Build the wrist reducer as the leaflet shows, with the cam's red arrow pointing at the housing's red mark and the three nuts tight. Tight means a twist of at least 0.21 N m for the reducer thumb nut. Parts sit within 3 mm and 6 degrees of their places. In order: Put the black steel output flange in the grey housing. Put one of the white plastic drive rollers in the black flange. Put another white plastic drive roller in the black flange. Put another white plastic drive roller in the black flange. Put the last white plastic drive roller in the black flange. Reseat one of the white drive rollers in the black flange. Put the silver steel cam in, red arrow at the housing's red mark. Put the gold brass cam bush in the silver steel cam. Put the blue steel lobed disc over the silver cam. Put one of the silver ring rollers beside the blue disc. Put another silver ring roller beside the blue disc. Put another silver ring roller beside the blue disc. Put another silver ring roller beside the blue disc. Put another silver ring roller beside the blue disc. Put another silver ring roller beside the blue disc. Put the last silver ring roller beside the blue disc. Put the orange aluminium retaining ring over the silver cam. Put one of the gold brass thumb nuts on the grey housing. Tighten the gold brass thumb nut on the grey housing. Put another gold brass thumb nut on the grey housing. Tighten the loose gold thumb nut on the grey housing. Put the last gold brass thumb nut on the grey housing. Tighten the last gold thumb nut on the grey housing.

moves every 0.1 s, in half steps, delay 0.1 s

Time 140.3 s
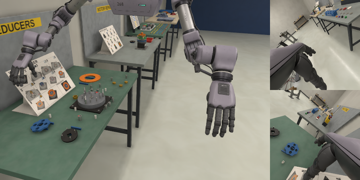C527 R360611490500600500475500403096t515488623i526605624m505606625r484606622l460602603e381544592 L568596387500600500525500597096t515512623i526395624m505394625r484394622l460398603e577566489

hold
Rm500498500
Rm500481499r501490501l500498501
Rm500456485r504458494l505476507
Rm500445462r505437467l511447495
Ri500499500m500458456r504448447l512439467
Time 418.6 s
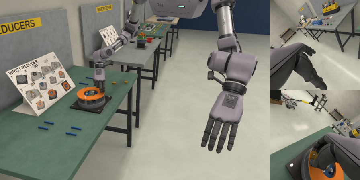C527 R451648539500600501507501400024t515526624i522565626m505565626r489540566l473538559e494568620 L565596370500600500556500583096t515512623i526395624m505394625r484394622l460398603e608566463

R500500500500546502500t500504500i500499499m500499499
R502502500500574502500t500501500i500497499m500498499
R501502502500594500500t500505498i500495498m500496498r500500499l500500499
R500500500500600500500t501508498i499492498m500493498r500500497l500500497
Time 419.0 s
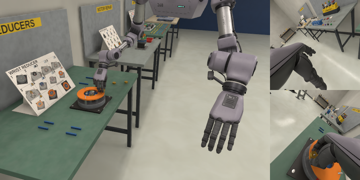C527 R451648539501600500457500410022t515528624i522564626m505565626r489540566l473538559e510571618 L565596370500600500556500583096t515512623i526395624m505394625r484394622l460398603e608566463

R500502500501602502500
R502502500503606503500r500500497
R502500500501606502500r500500497l500500498
R500500500501608502500l500500498
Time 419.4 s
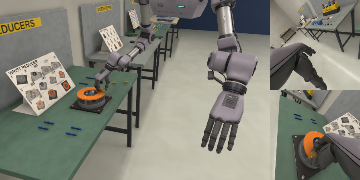C527 R451648539501600500406501466021t515528624i522563625m505564626r489540562l473538556e527575604 L565596370500600500556500583096t515512623i526395624m505394625r484394622l460398603e608566463

R500502500501608502500r500500497l500500498
R500500500502608500500r500501497l500501498
R500500500502610500500
R500500500502608500500i500494499r500501497l500501498
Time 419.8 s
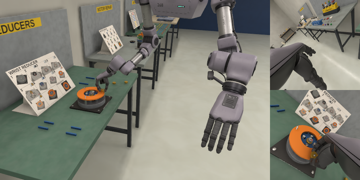C527 R451648539500600499407501536021t515528624i522563625m505564626r488541559l473538554e529578591 L565596370500600500556500583096t515512623i526395624m505394625r484394622l460398603e608566463

R500500500502604499500
R500500498502590499500
R500500498502568499500r500501499l500501499
R502500499502540499500
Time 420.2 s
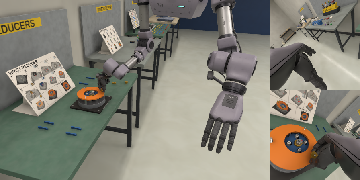C527 R451648539499600500452500588021t514528624i522563626m505564626r488541556l473539552e520581575 L565596370500600500556500583096t515512623i526395624m505394625r484394622l460398603e608566463

hold
R502500499
hold
Rt502506499i500496499m500495498r500501500
Rt501502499i500498499m500498499r500501500
Rt500499500i500501500m500501500r500499500
R502500499500498498500r500499500
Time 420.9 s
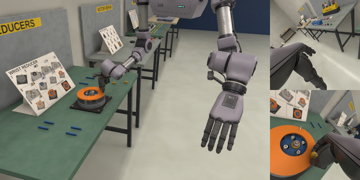C527 R451648539499600500462499593022t514528624i522563626m505565626r488543556l472540551e516581571 L565596370500600500556500583096t515512623i526395624m505394625r484394622l460398603e608566463

R502500499500496498500t500499500i500501500m500501500
R502500500500484498500t500499500
R500500500500468500500t500497500i500502500m500502500
R502502500498440500500t500496500i501506499m500505499r500499502l500499502
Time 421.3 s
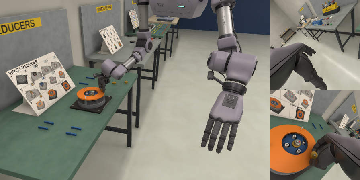C527 R451648539500600501450499587025t514526624i522566626m505567626r488542556l472540551e519581573 L565596370500600500556500583096t515512623i526395624m505394625r484394622l460398603e608566463

R502502500498414500500t501497500i501506499m500504499r500499505l500499504
R501500502500404500500t501499500i500504499r500498507l501498505
R500498500500400500500i500501500l500499505
R500500500498400501500i500499500m500499500r500499505l500499504
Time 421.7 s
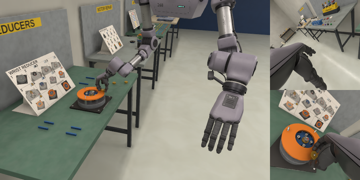C527 R451648538501600501407500536033t515523624i523571625m505571625r489540563l473538557e528579587 L565596370500600500556500583096t515512623i526395624m505394625r484394622l460398603e608566463

R501500502498398501500r500500503
R501500502498398500500
R500498500498398500500
R500498502498400500500r500500501
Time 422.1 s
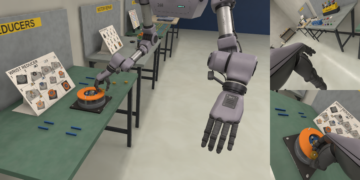C527 R451648539500600501408501461032t515523624i523570625m505570625r489540565l473537559e526575604 L565596370500600500556500583096t515512623i526395624m505394625r484394622l460398603e608566463

R500498502498402500500
R500498502498414500500
R500498500498434500500
R500500500498464500500
